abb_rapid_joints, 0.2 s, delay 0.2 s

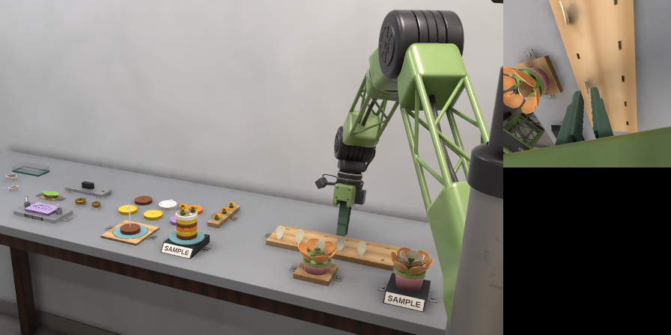R joints 4 46 89 8 58 -67, 895 -32 53, -20 13 -97, 82 -52 -24, 14. Torso joints 571. Base. Camera -390 433 695, 93 -16 -32, -17 -99 2
MoveAbsJ [4.2,45.8,89.1,8.1,57.6,-66.7], vmax, fine, tool0;
g_MoveTo 14.0;
Set_torso [571.2];
Set_base [0.0,0.0,0.0];

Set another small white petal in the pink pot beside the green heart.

MoveAbsJ [4.2,46.3,89.5,8.5,57.0,-67.0], vmax, fine, tool0;
Set_base [0.1,0.2,0.0];
